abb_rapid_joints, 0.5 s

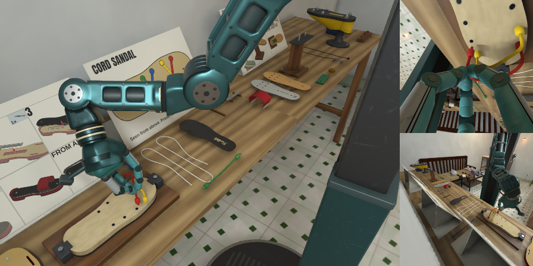R joints -33 21 71 39 -107 108, 328 231 120, -30 -25 -92, 50 -86 7, 0, tips 0 -5 153, 7 4 155, -8 5 154. Torso joints 833. Base. Camera -73 564 669, 42 -67 -62, -85 -52 -1
MoveAbsJ [-32.9,21.4,70.7,39.4,-107.2,108.4], vmax, fine, tool0;
g_MoveTo 0.0;
Set_thumb [0.0,-4.8,152.6];
Set_index [7.0,4.0,154.8];
Set_middle [-7.9,4.6,154.4];
Set_torso [832.9];
Set_base [0.0,0.0,0.0];

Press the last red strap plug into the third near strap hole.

MoveAbsJ [-32.9,21.5,70.6,39.4,-107.0,108.3], vmax, fine, tool0;
g_MoveTo 6.0;
Set_thumb [0.0,6.4,146.3];
Set_index [-12.4,-7.1,142.2];
Set_middle [11.1,-5.9,142.6];
Set_base [-0.2,0.0,0.0];
